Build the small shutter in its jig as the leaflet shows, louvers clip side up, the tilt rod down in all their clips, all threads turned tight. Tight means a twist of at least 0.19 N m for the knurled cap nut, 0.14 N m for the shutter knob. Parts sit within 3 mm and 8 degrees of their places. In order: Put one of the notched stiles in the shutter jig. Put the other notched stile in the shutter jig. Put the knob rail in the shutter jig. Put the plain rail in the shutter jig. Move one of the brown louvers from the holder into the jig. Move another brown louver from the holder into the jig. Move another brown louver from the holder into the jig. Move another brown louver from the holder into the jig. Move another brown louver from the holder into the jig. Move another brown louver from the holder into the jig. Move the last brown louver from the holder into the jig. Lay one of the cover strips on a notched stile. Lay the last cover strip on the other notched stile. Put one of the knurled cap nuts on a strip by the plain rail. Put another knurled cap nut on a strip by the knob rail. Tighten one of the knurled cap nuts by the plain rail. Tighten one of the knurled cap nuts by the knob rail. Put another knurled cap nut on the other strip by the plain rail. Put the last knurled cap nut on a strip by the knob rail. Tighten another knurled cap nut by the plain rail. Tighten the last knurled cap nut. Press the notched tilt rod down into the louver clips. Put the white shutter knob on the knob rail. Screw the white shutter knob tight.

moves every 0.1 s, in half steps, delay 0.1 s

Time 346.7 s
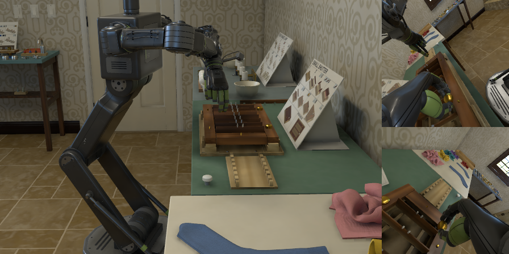C518 R519613667500600500499500400017t514529624i523561625m506561625r489543556l478542551e489542628 L515620734500600499499501600017t515470624i524438625m506439625r490457556l478458550e517568834

R453550525498536501500e530486540 L497532500
R472558513501522502500e522498531 L496518498
R488544504501510502500
R496524498 L499500498t503484495i498511496
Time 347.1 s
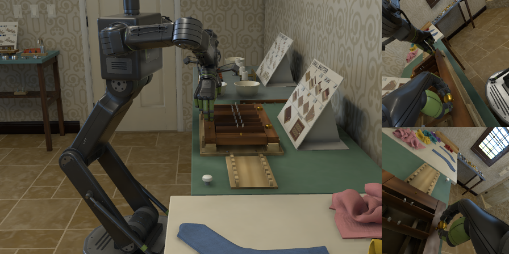C518 R512623671500600499481499402017t515529624i524561625m506561625r489543556l478542551e493540634 L515624734500600499498501600017t515470624i524438625m506439625r490457556l478458550e517570833

R497510497
L497498500
hold
hold
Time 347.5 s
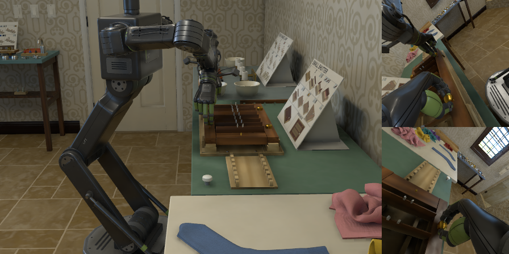C518 R512626671499600499480499402017t515529624i524561625m506561625r489543556l478542551e494542635 L515625734501600499498501600017t516471624i524438625m506439625r490457556l478458550e517570833

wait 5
L497496497
Lt500484495
hold
hold
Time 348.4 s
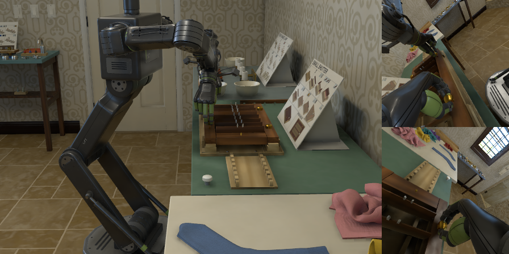C518 R512625671499600499480499402017t515529624i524561625m506561625r489543556l478542551e494542635 L515624734501600499498501600017t515471624i524438625m506439625r490457556l478458550e517570833

hold
hold
hold
R498502501 L497502500
R497506503502500499500 L496506498
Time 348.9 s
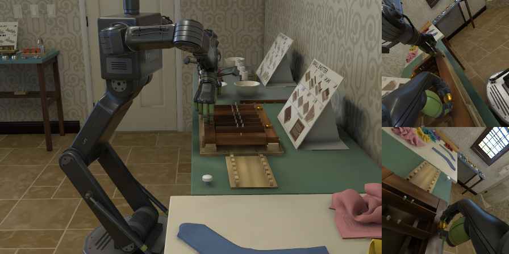C518 R512626671499600499480499402017t515529624i524561625m506561625r489543556l478542551e494542635 L515625734501600499498501600017t515471624i524438625m506439625r490457556l478458550e517570833

R497504503
R497502500 L499500498
R497504500 L499502498
R497506500 L497504500
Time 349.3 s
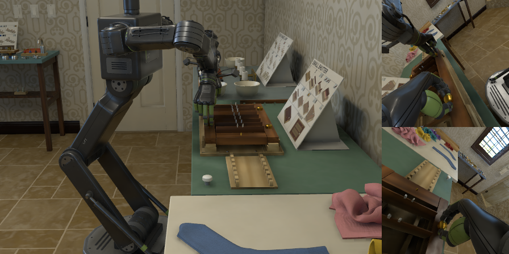C518 R512627671500600500480500402017t515529624i524561625m506561625r489543556l478542551e494543635 L515626733501600499498501600017t515471624i524438625m506439625r490457556l478458550e517571833

R500504500 L497504500
R500502500 L497504500
R497502500 L497502500
R497504500 L499502498
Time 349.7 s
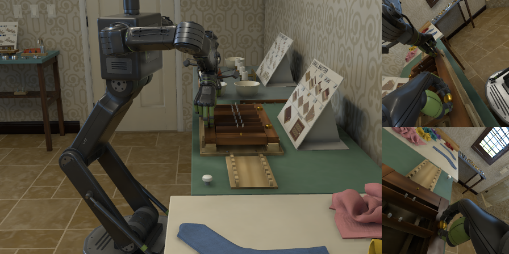C518 R512628671500600500480500402017t515529624i524561625m506561625r489543556l478542551e494544635 L514627733501600499498501600017t515471624i524438625m506439625r490457556l478458550e517572833

R497504500 L499502498
L497502500
R497500500
hold
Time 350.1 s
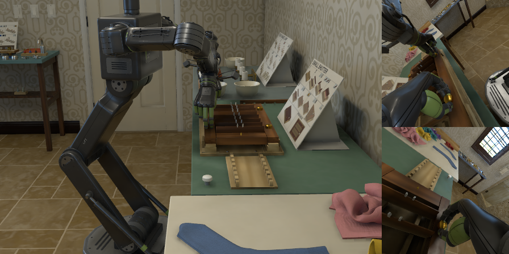C518 R512629671500600500480500402017t515530624i524562625m506561625r489543556l478542551e494545635 L515628734501600499498501600017t515471624i523439625m506439625r490457556l478458550e516572833

L499498498
hold
R497500500500506500500 L497498500499506498500
R497500500500532500500 L497498500499532498500e514476492
R499500498500562500500 L499498498500562500500
R499500498500578500500 L499498498501578502500
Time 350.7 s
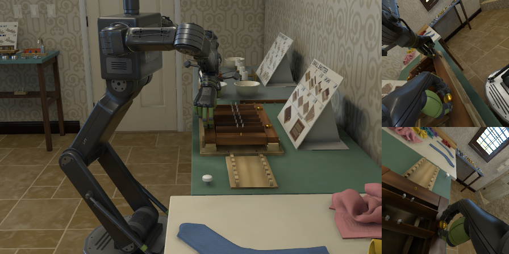C518 R512629671500600500464499407017t515530624i524562625m506562625r489543556l478542551e495547635 L515628734501600499515501599017t515471624i523438625m506439625r490457556l478458550e519568831

R497498500502588499500 L499498498501586502500
R497500500502596499500 L497498500500596500500
R499500498503600500500 L497498500500604500500
R497500500503608500500e478516469 L497498500500610500500
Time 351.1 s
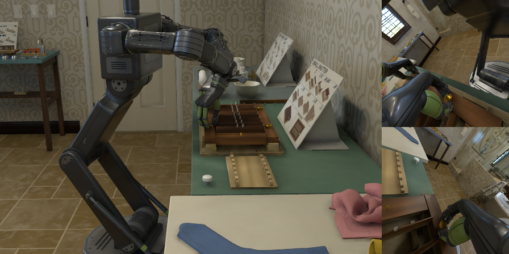C518 R512629671499600500413499451017t515530624i524562625m506561625r489543556l478542551e492552631 L514628734500600499574501567017t516471624i523438625m506439625r490457556l478458550e527569818

R497500500500610500500 L496498498500612500500
R497498500500612500500 L497498500500612500500e533498394
R497500500502612499500 L497498500502614499500e529480392
R497500500502612499500 L497498500502614499500
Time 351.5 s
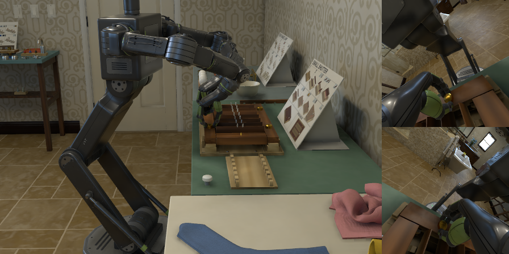C518 R512629671498600501406498533017t515529624i524562625m506561625r489543556l478542551e483554621 L514628733499600499599501490017t516471624i523438625m506439625r490457556l478458550e534568797

R497498500502612499500 L497498500502614499500e514478402
R498500501502612499500 L497498500502614499500e512446403
R498500501502612499500 L497498500502614499500t499484495m500505498e507436413
R497498500500610500500 L498498501500612497500
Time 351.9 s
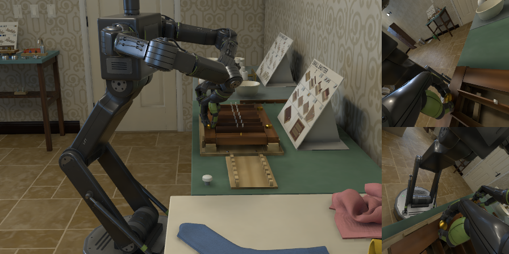C518 R512629671499600502463498593017t515529624i524561625m506561625r489543556l478542551e465554608 L514628734499600500557501418017t517470624i524438625m506439625r490457556l478458550e537559778

R498498501502574499500 L500498500502576499500e497480458
R500498503502528499500 L500498500502530499500
hold
hold
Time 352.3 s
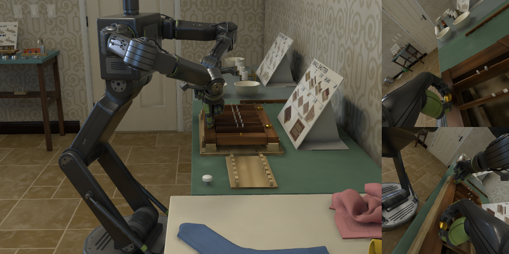C518 R512629671500600503506497600017t514529624i524561625m506561625r489543556l478542551e458553605 L514628733500600502516502401017t516470624i524438625m506439625r490457556l478458550e537556772

L498498501
Rt501514497i498493498m500493498 Lt499487497i499509497
R497498503500496500500t501506499i499497499m500497499 L498498501499496498500t500495499i500504499m500502499
R498498501500488500500t500499500i500501500m500501500 L498496501500488500500t500501500i500499500m500499500
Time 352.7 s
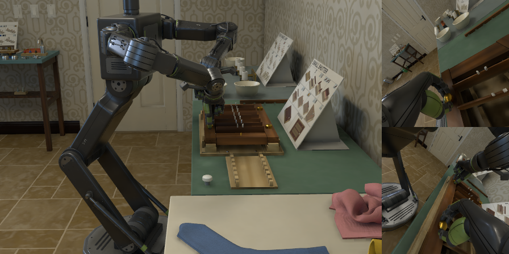C518 R512629671500600503506497600017t515529624i523561625m506561626r489543556l478542551e458553605 L514628733500600501516501401017t515470624i524438625m506438625r490457556l478458550e537556772

R498494501499460498500t500498500i501503500m500503500 L498492501500462500500t500503500i499497500m500497500e503488513
R498488501497430500500t500497500i500503500m500503500 L500488503500430500500t500503500i499497500m500497500e504476525
R500488503497408500500i500502500 L500488503499406498500e505490547
R498490504498392501500t500499500 L500492503497392500500m500497500r500501502l500501501e504508572
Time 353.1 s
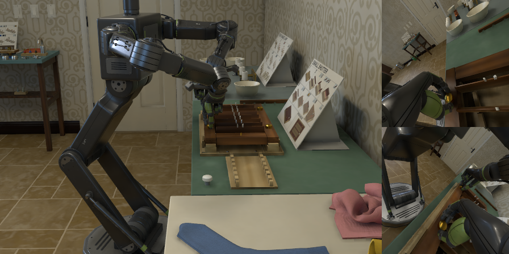C518 R512628670500600502468498595023t515526624i524565625m506565626r489543556l478542551e468553610 L514627733500600501552501415024t515473624i523434625m506435625r490457556l478458550e537554778

R499494506498386501500i500501500m500503500r500500501l500500501 L500496503498386501500i500499500r500501504l500501503e499522588
R498496504498386501500i500501500r501497503l501499504 L498498504498388501500r500503504l501502506
R498496501497386500500i500502500r500498506l501499503 L500496503500388500500r500501505l500500504
R497498500497386500500r500499504l501498505 L498498501500386500500i500499500l500500502e481500600
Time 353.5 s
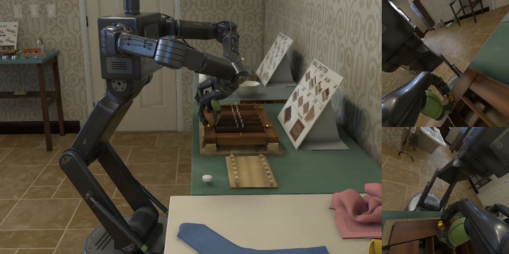C518 R512627671498600502408498538026t515526624i524566625m506567626r490541558l478541553e484553623 L514626733500600500599500483026t515474624i523433625m506433625r490460560l478460555e536558798

R497498500497384500500r500500503l500500503e551484557 L497500503499384498500r500500502l500500502
R497498500497386500500r500500502l500500503 L497498503497388500500r500500502
R498500501499396498500r500500502l500500502 L498498501497396500500r500500502
R499502498499410498500r500500502 L498502501500410500500r500500502l501500502
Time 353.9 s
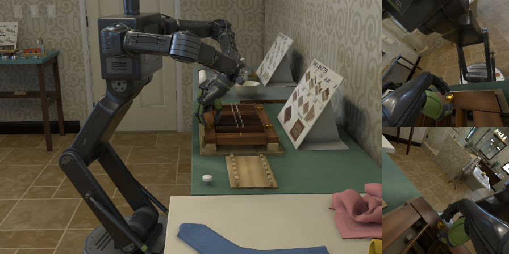C518 R512627671499600501411499454027t515526624i524567625m506568626r490541563l478540557e492550632 L515626733500600499577501564027t515474624i523432625m506433625r490460563l478460557e529556819

R499502498497418500500r500500502 L500502500499418498500r500500502e475480546
R499504498498424501500r500500502l501500501 L497504500499424498500
R499506498500430500500 L494506499498430501500l500501501e476518534
R497508500500434500500e502484506 L493506498498434501500e470558537
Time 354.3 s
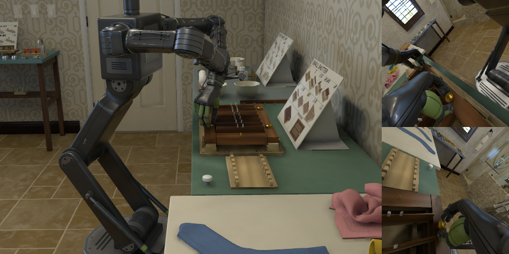C518 R512628671499600500448499415027t515526624i524567625m506568626r490540565l478540558e494548635 L515627734501600499532501595027t515474624i523432625m506433625r490460565l479460559e525553826

R497506500500452500500l500499501 L497504500500450500500e474558526
R497500500499478498500 L500500500499476498500
hold
hold
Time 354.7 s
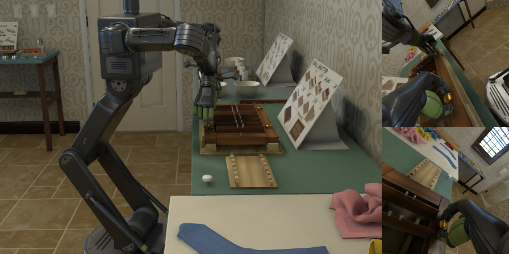C518 R512629671500600499481499402027t515526624i524567625m506568626r490540566l478539560e494545635 L514628734500600498498502600027t515474624i523432625m506433625r490460566l478461560e520563832

Rt500501500m501498499 Lt500499500i500501500m500501500
Rt500505500i500496500m501494499 Lt500495500i500505500m500505500
Rm500495500
Rt500504500i500496500m500496500 Lt500495500i500505500m500505500
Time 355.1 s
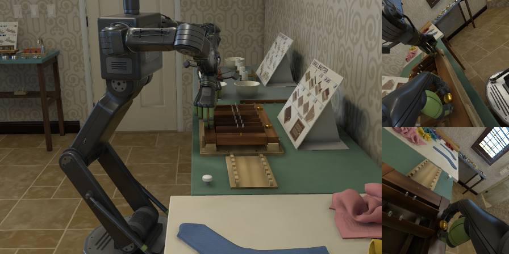C518 R512629671500600499481499402024t515527624i524567625m507565625r490540566l478539560e494545635 L515628733501600498498502600024t515473624i523434625m506434625r490460566l478461560e520562832

Rt500499500i500496500m500501500 L499498498t500501500i501500500m500505500
Rt500504499i500499500m500497499 Lt500496499i500502499m500502499
Rt501511497i499496499m499494498r500500498l501501498 Lt501489497i499505498m500504498r500500498l500499498
Rt501516496i499495498m499492497r500500497 Lt501483495i499507498m500505497r500500497l501500497
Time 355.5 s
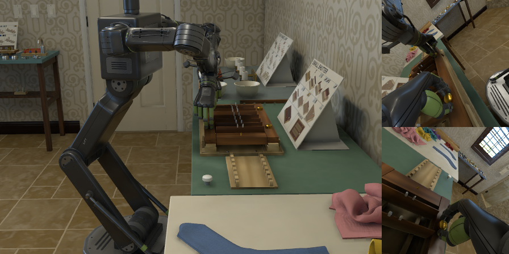C518 R512629671500600499480499402020t515529624i524564626m507564625r490540566l478539560e494545635 L515628733501600498498502600020t515472625i524437625m506438625r490460566l478461560e520562831

Rt501512497m500494498l501500497 Lt501486496i499505499m500504498l501499497
R499500498500518500500t501512497m500494498r500500497l501500497 L497500500500518500500i499506499m499505498r500500497l501499497e510480490
R499500498502546499500r500500497 L499500498502546499500r500500497
R499500498502562499500r500500497l500500498 L499500498503560500500i499507498l500500498
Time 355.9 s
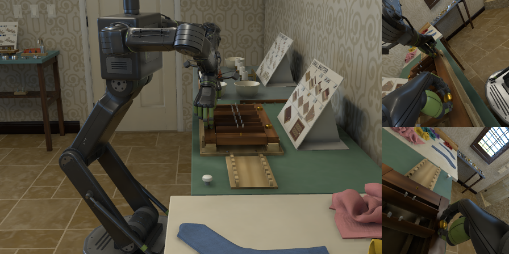C518 R512629671500600499475499403018t515530624i524563625m506563625r490540562l479539556e494546635 L515628734501600498504502600018t515470624i524437625m506438625r490460562l479460556e521561831

R499500498501566502500i499495499r500500497l500500498 L500500500501566502500t500486496i499508498m500506498r500500497l500500498
R499500498501574502500t502513496i499494498m500493497l500500498 L500500500500576500500t500484495i499509497m500507497l500500498e521514465
R497500500500580500500t502514496i499493498m500492497r500501497l500501498 L499500498500582500500t500484495r500499497l500499498
R497500500500588500500t503516495i499492498m500491497l500501498 L497500500500590500500l500499498
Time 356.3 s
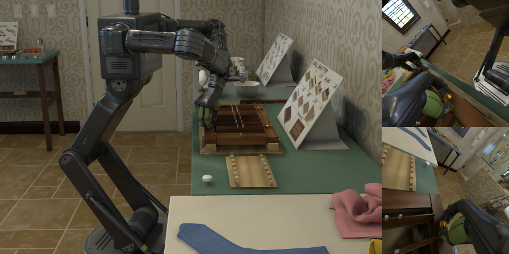C518 R512629671499600500425499434017t514531624i524563625m506563625r490540559l479540553e493551633 L515628733500600499558501581017t516469624i524437625m506438625r491460558l479460553e527559821

R497500500502602499500 L497500500500602500500
R497500500502610499500i498493498r500501499l500501499e467512459 L497500500500610500500r499499499l500499499e536506402
R497500500502610499500t502516495l500501499 L497500500502614499500
R497500500502610499500 L497500500502614499500
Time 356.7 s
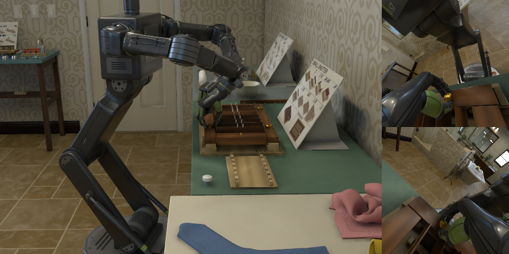C518 R512629671498600501400498505017t515531624i524563625m507562625r490542557l478541551e487554625 L515628733499600499598501517017t515469624i524437625m506438625r490458557l478458551e534561802

R497500500502614499500r499501499 L496500501502614499500r500498499e517496397
R496500501502614499500 L497500503502614499500
R497500503502612499500 L497500503502614499500e504488412
R497500503502610499500 L498500501502614499500e499480416
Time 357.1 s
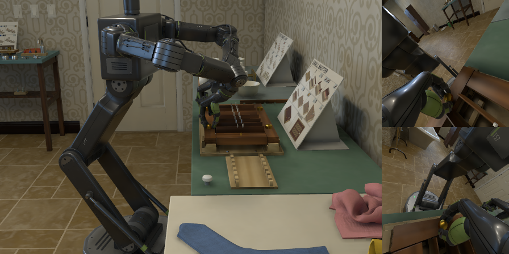C518 R512629671499600502439498580017t515530624i524562625m506562625r490542556l478542551e471556612 L514629733499600500577501436017t515469624i524437625m506439625r490457556l478458551e537560782

R497500503502612499500 L500500503502614499500e497458423
R498498504502586499500 L500500503500588497500
R498498504502540499500 L500498503500542497500
R501500504500510500500
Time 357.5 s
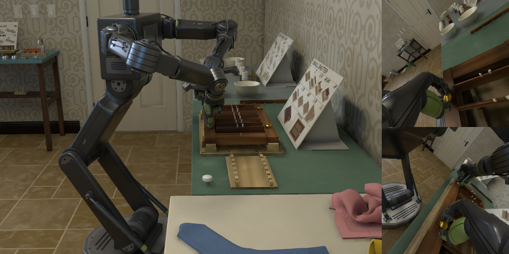C518 R512629670500600503502497600017t514530624i523562625m506563626r490542556l478542551e459554605 L514628733500600501520501402017t515469624i524437625m506438625r490457556l478458551e537554772

hold
R498498504
L500500503500500500500
hold
